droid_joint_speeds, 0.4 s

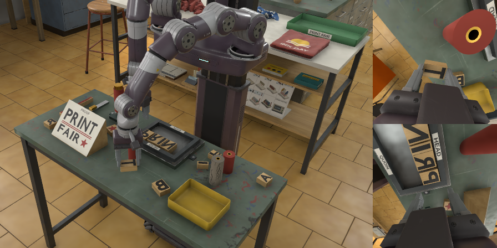R joints -20 41 38 100 -5 1 -62, 350 -85 103, 0 0 -100, 100 -6 0, 63. L joints -16 73 14 55 0 37 -116, 554 50 89, 2 0 -100, -74 67 -2, 55. Torso joints 839. Base. Camera 1273 764 937, -69 -46 -56, -59 81 5

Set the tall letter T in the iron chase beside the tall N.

[0.86, 0.04, -0.09, 0.02, 0.22, 0.03, 0.05, 0.33, 0.08, -0.46, 0.44, 0.34, 0.02, -0.32, 1.64, 0.52, 0.010, 0.000, 0.000, 0.000]
